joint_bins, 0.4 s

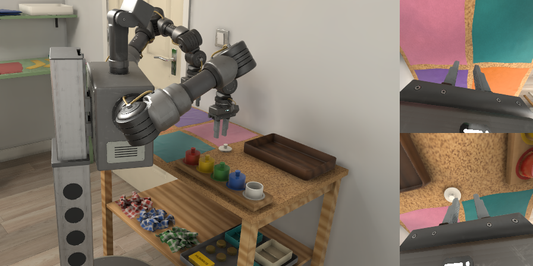R joints 117 -12 -109 87 -66 28 -103, 459 79 89, -1 0 -100, -91 -41 1, 34. L joints 136 46 -124 128 -72 25 85, 416 322 141, 0 0 -100, -99 -15 0, 34. Torso joints 595. Base. Camera -124 -1337 687, 31 88 -36, 95 -31 6

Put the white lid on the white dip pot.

112 108 106 83 136 134 106 78 128 128 128 128 128 128 128 78 128 128 128 128
